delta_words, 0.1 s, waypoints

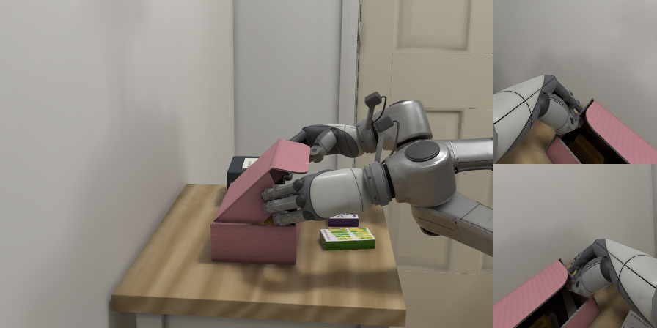R 70 345 1200, -76 50 -42, -52 -7 85, 10, tips 16 38 135, 26 67 137, 7 61 137, -11 56 130. L 43 342 998, -68 41 61, 69 7 72, 5, tips 16 -37 135, 26 -60 137, 7 -57 136, -11 -51 131. Camera 449, 0 27 96, 100 0 0

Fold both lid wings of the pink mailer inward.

R left 1 down 1 near 1 tipaway 1 ccw 1 tipright 1 open 3t500497500i500502500m500503500r500503500 L down 3 away 1 tipaway 0 close 5t501491497i498510496m500501499r500499500
